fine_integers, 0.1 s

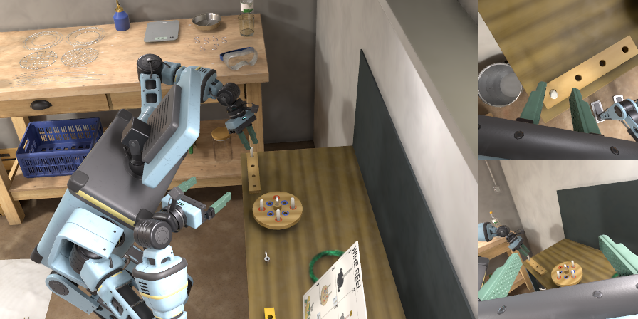R 387 -100 389, 39 92 -7, 92 -38 4, 110. L 338 492 81, 41 -18 -90, -44 -90 -1, 34. Camera 802 -1116 1375, -24 74 -63, 96 26 -6
38653,-10004,38852,-15421,-10761,-14811,11000,33765,49230,8079,28965,-6696,6854,3382

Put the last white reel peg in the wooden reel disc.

38678,-9997,38836,-15427,-10757,-14805,11000,33741,49591,5999,29067,-6397,6850,3382
